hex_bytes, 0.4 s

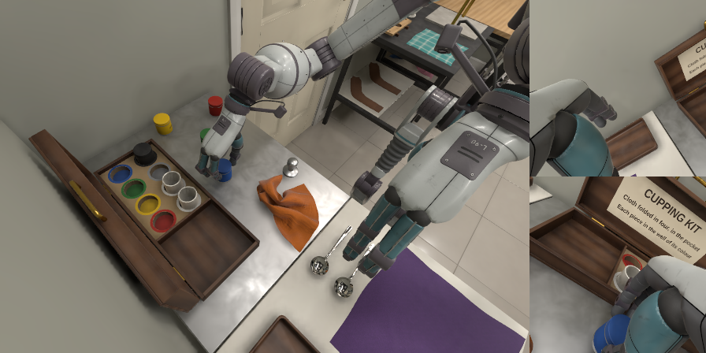R -63 609 429, 1 100 0, -69 1 -73, 40, tips 22 27 153, 30 86 155, 5 89 155. L 196 333 158, 0 100 0, 68 0 73, 119, tips 22 14 152, 30 -130 154, 6 -130 154. Base. Camera 674, 7 83 55, 100 -8 0

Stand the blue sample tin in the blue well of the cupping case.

6D593F50B7F67FD7B5CAD7F880D7FD8037F280080B7E87F9800800800800800800000800800800800800800800800800800800800
